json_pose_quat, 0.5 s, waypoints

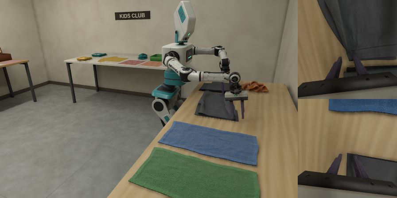R 601 -471 829, 18 0 -98, -98 0 -18, 45. L 485 -30 830, 15 1 -99, -99 0 -15, 45. Base. Camera 614 -1796 1436, -41 84 -36, 90 43 -3
{"right": {"position": [0.601, -0.471, 0.829], "rotation": [0.065, -0.705, 0.704, -0.064], "gripper": 0.045}, "left": {"position": [0.485, -0.030, 0.830], "rotation": [0.055, -0.706, 0.704, -0.051], "gripper": 0.045}, "base": [0.000, 0.000, 0.000]}

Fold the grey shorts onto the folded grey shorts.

{"right": {"position": [0.640, -0.471, 0.832], "rotation": [0.071, -0.704, 0.703, -0.073]}, "left": {"position": [0.525, -0.030, 0.831], "rotation": [0.061, -0.706, 0.704, -0.056]}}
